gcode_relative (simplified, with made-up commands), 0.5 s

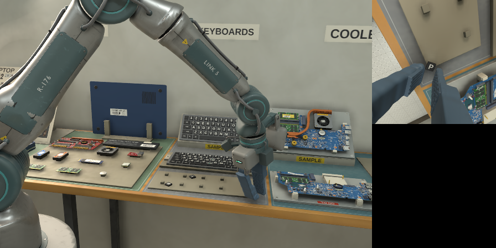R 532 -336 25, 26 -5 -96, 95 -16 27, 18. Base. Camera -217 -658 427, 77 58 -27, 60 -80 2

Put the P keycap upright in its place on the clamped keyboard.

G91 G1 X-0.1 Y-0.7 Z-0.8 A0.1 B-0.8 C-4.7 S18.2
